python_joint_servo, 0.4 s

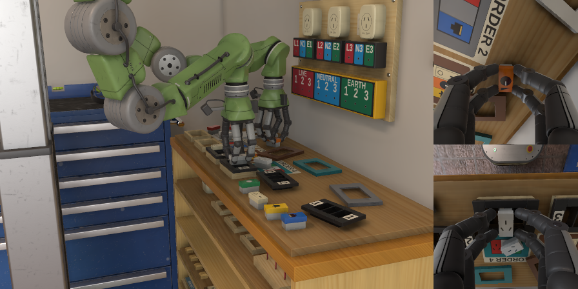R joints -26 -12 22 104 119 148 55, 375 -55 61, 1 0 -100, 0 100 0, 26, tips 18 -21 147, 18 21 147, -18 21 147, -18 -21 147. L joints -6 14 24 62 136 125 -15, 560 148 43, 0 0 -100, 92 39 0, 18, tips 18 17 146, 18 -17 146, -18 -17 146, -18 17 147. Torso joints 821. Base. Camera -22 -1155 391, 29 92 -25, 95 -30 -2
right.servo_j([-0.455, -0.216, 0.385, 1.816, 2.081, 2.590, 0.965])
right.gripper.move(0.026)
right.move_thumb(0.018, -0.021, 0.147)
right.move_index(0.018, 0.021, 0.147)
right.move_middle(-0.018, 0.021, 0.147)
right.move_ring(-0.018, -0.021, 0.147)
left.servo_j([-0.105, 0.247, 0.426, 1.084, 2.372, 2.185, -0.260])
left.gripper.move(0.018)
left.move_thumb(0.018, 0.017, 0.146)
left.move_index(0.018, -0.017, 0.146)
left.move_middle(-0.018, -0.017, 0.146)
left.move_ring(-0.018, 0.017, 0.147)
torso.move(0.821)
base.move(0.000, 0.000, 0.000)

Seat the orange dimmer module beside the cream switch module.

right.servo_j([-0.451, -0.235, 0.470, 1.791, 1.993, 2.693, 0.873])
right.gripper.move(0.016)
right.move_thumb(0.018, -0.016, 0.147)
right.move_index(0.018, 0.016, 0.147)
right.move_middle(-0.018, 0.016, 0.147)
right.move_ring(-0.018, -0.016, 0.147)
left.gripper.move(0.003)
left.move_thumb(0.018, 0.009, 0.143)
left.move_index(0.018, -0.003, 0.141)
left.move_middle(-0.018, -0.003, 0.141)
left.move_ring(-0.018, 0.003, 0.142)
